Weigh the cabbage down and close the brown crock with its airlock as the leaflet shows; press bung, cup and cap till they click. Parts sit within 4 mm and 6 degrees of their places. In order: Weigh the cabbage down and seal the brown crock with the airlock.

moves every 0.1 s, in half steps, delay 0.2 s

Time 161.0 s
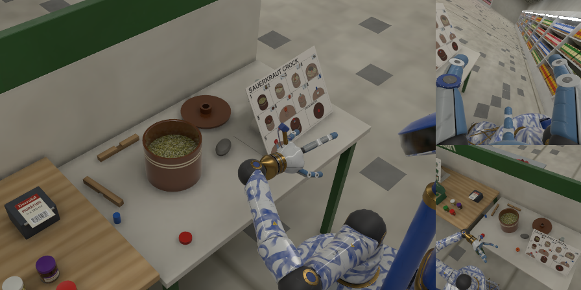C543 R580752517577519560562498421142t500418647i571541647m429541647e556751402

hold
R500496500
R500486500e500486500
R500470500e500470500
R502460501e500460500
R500450500e499456502
R500448500e499454502
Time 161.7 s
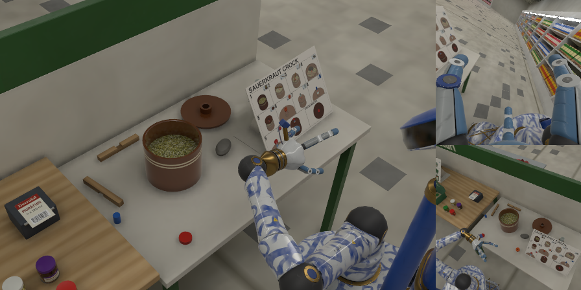C543 R580746517577519560562499421142t500418647i571541647m429541647e556745402

R500452500e500454500
R502456501e500456500
R500458500e500458500
R500458500e500458500
R500458500e500458500
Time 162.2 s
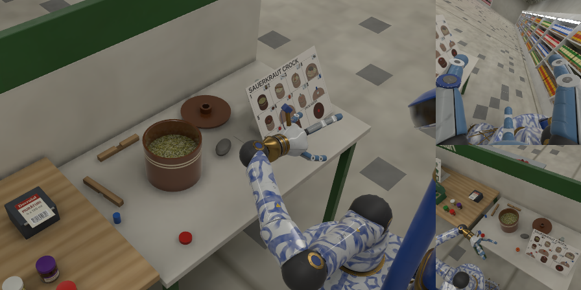C543 R580732517577519560562499421142t500418647i571541647m429541647e556732402

R500460500e500458500
R500460500e500458500
R502464501e500460500
R502474501e498470499
Re498488499
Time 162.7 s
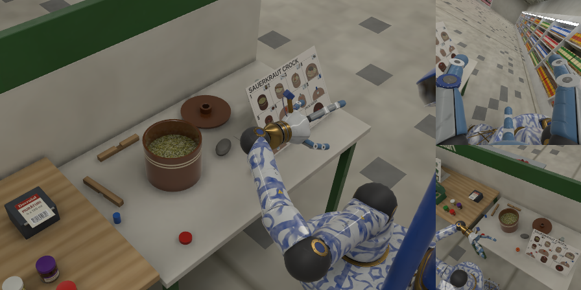C543 R580721517577519560562498421142t500418647i571541647m429541647e556721402

hold
hold
hold
hold
B501500499
B505499498
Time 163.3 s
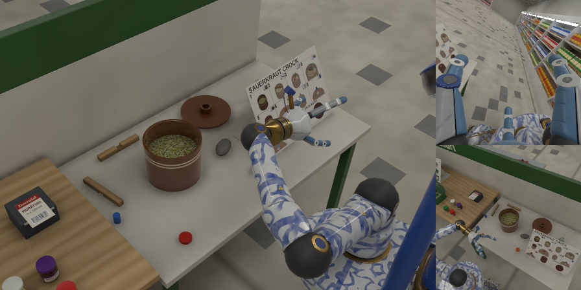C543 R580720517577519560562498421142t500418647i571541647m429541647e556719402

B510497496
B516496493
B521495490
R497500501 B525494488
B530493487
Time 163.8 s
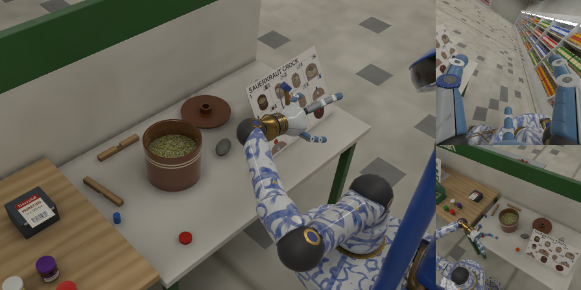C543 R577720523579519559560499420142t500418647i571541647m429541647e550719408

B534492485
B538490483
B541489481
B544489480
B545489480
